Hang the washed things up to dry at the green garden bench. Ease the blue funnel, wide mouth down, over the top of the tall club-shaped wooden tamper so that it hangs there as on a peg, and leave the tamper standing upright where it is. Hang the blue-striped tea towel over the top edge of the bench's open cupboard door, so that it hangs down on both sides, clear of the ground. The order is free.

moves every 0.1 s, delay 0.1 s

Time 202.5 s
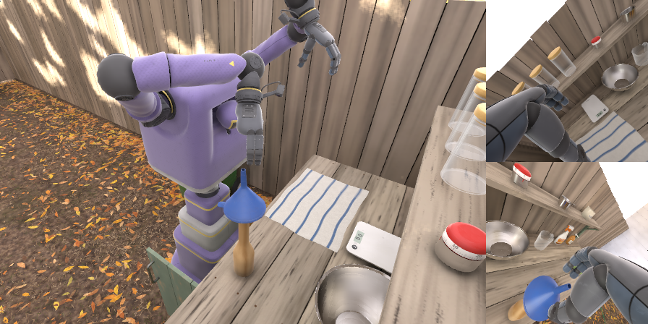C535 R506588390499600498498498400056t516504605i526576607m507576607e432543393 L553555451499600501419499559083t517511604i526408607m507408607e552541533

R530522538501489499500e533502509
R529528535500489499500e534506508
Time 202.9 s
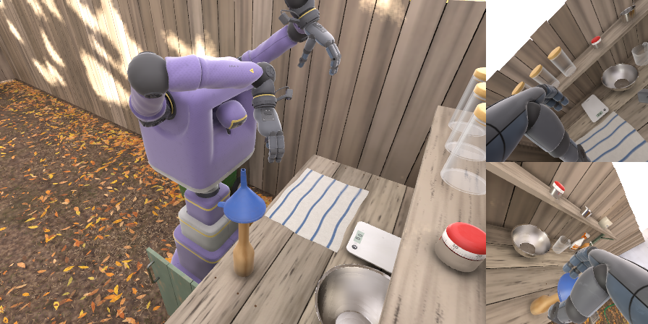C535 R519599406500600498515498401056t516504605i526576607m507576607e446543397 L553555451499600501419499559083t517511604i526408607m507408607e552541533

R525537527501491499500e533515508
R523541524500491499500e533520508
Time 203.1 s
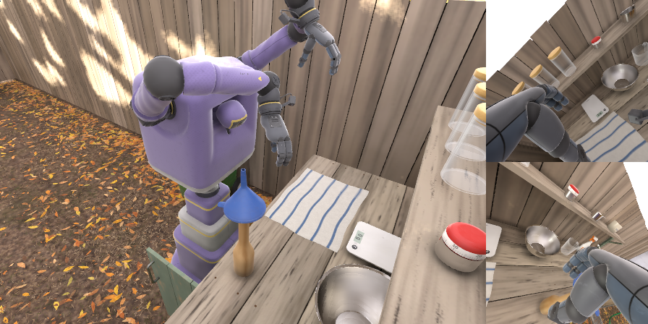C535 R525606411500600499522499402056t516504605i526576607m507576607e454545399 L553555451499600501419499559083t517511604i526408607m507408607e552541533

R522542522500492500500e532521509
R521544519500492500500e531524509
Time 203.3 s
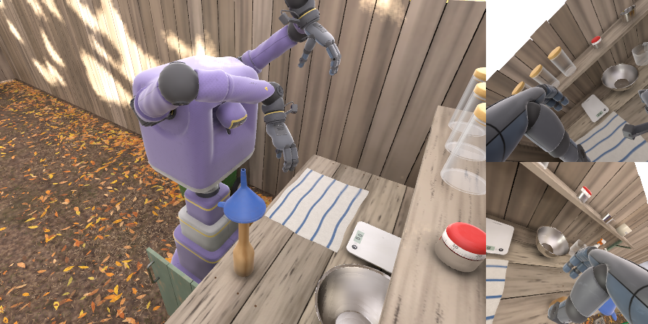C535 R530616416500600499528499404056t516504605i526576607m507576607e460549400 L553555451499600501419499559083t517511604i526408607m507408607e552541533

R520544518500493499500e529526509
R519546516501493499500
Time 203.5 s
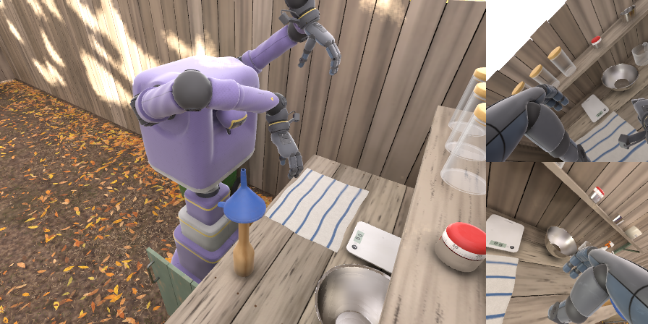C535 R535625420500600499533499406056t516504605i526576607m507576607e467554402 L553555451499600501419499559083t517511604i526408607m507408607e552541533

R518547514501493500500e524539504
R517548511500494500500e521549501
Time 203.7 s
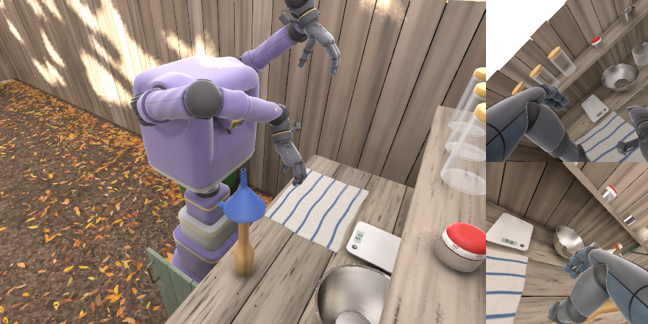C535 R540636423500600499538499407056t516504605i526576607m507576607e473560404 L553555452499600501419499559083t517511604i526408607m507408607e552541533

R516549510500495499500e518549503
R514549508500495499500e515544506 Le500503498
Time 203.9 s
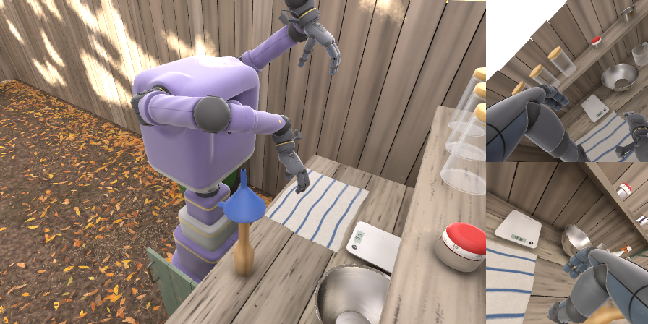C535 R544646425500600499542499409056t516504605i526576607m507576607e478570404 L553555451499600501419499559083t517511604i526408607m507408607e552541533

R514549507500495499500e512548507
R513549505500496499500
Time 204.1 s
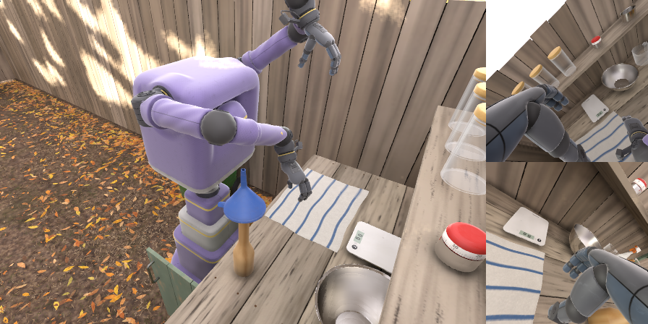C535 R547657427500600499545499411056t516504605i526576607m507576607e481579406 L553555451499600501419499559083t517511604i526408607m507408607e552541533

R512550504500496500500e507545511
R511546503500496499500e503542511
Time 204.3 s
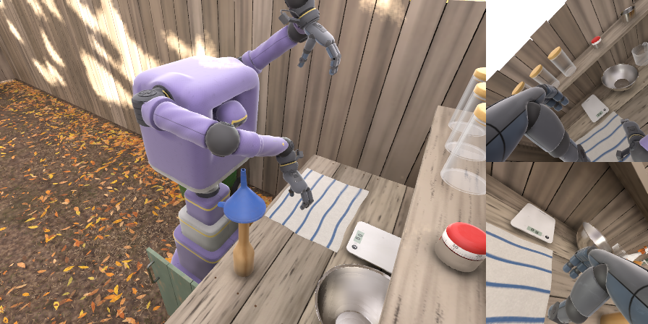C535 R550668428500600499547499412056t516504605i526576607m507576607e483589407 L553555451499600501419499559083t517511604i526408607m507408607e552541533

R508540501500497499500
R505528500
